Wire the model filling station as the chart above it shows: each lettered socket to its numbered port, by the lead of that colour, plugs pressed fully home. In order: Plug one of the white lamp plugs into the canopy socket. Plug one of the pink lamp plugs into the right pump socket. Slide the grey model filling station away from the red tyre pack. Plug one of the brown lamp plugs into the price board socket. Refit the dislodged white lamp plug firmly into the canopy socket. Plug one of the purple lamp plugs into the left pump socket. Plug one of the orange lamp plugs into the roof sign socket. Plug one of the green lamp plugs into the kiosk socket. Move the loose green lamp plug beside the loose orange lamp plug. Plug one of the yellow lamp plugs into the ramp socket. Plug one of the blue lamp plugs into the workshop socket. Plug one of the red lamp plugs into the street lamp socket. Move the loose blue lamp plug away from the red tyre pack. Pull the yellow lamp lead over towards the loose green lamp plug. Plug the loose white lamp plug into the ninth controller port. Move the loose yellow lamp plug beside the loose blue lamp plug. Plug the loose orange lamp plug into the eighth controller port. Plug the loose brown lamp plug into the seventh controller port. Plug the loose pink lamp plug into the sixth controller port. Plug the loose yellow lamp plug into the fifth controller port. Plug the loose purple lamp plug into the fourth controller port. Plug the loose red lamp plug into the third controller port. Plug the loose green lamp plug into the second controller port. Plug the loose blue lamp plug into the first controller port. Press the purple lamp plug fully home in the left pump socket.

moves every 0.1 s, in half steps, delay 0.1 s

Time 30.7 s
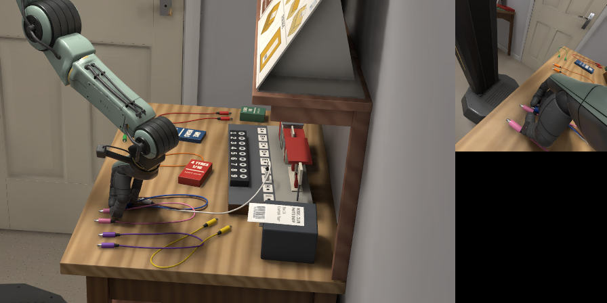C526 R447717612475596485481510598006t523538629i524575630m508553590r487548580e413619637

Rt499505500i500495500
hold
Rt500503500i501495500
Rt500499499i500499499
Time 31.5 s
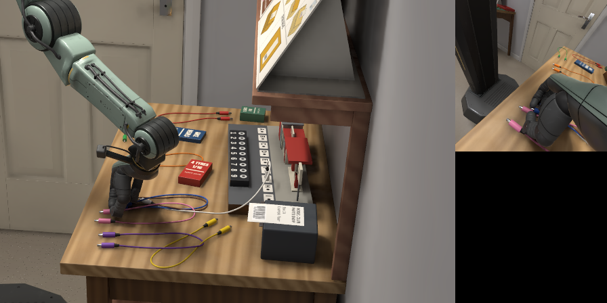C526 R447717612475596485481510598001t522541628i525570630m508552587r487548577e413619637

Rm500500496r500500497
Rm500500496r500500497
Rm500500496r500500497
Rm500500496r500501497
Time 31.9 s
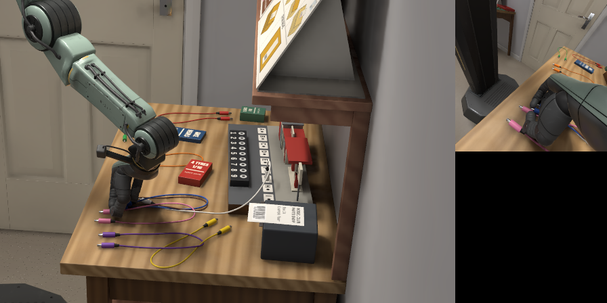C526 R447717612475596485481510598001t522541629i524570630m508552582r487548573e413619637

hold
Rt500504498m500501498r500501498
Rr500501498
Rm500501499r500501499
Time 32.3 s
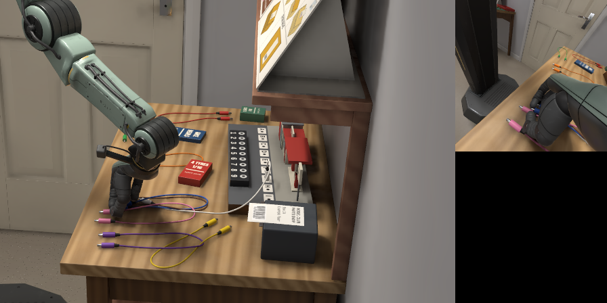C526 R447717612475596485481510598001t522541629i524570630m508553578r487550570e413619637

hold
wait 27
Rt501504498
hold
hold
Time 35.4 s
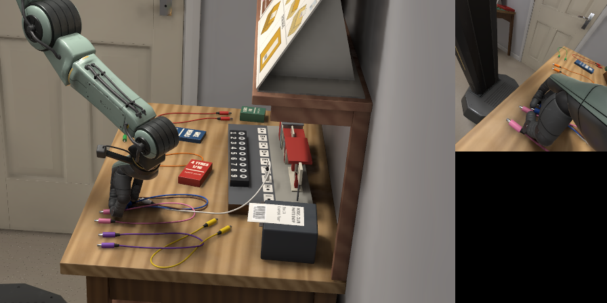C526 R447717612475596485481510598002t522541629i524570630m508554578r487550569e413619637

hold
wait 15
Ri500497499
hold
hold
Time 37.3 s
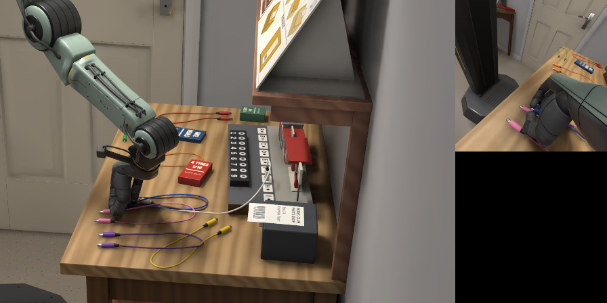C526 R447717612475596485481510598002t522541629i524570631m508554578r487550569e413619637

hold
Rt500502499i500499500
Rt500499500i500499500
Ri500501500
